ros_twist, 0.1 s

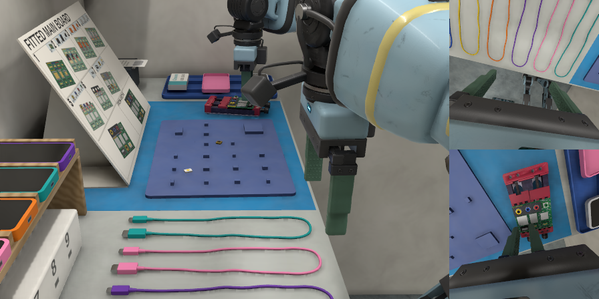R 440 -422 54, -1 0 -100, -22 -98 0, 20. L 404 226 142, 0 0 -100, 0 -100 0, 110. Base. Camera 537 722 426, -3 -91 -41, -100 4 0

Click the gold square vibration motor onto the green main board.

right_twist: {linear: {x: 0.035, y: 0.080, z: 0.001}, angular: {x: 0.00, y: 0.00, z: -0.09}}
right_gripper: {position: 0.020}
left_twist: {linear: {x: 0.000, y: 0.000, z: 0.000}, angular: {x: 0.00, y: 0.00, z: 0.00}}
left_gripper: {position: 0.110}
cmd_vel: {linear: {x: 0.000, y: 0.000}, angular: {z: 0.00}}
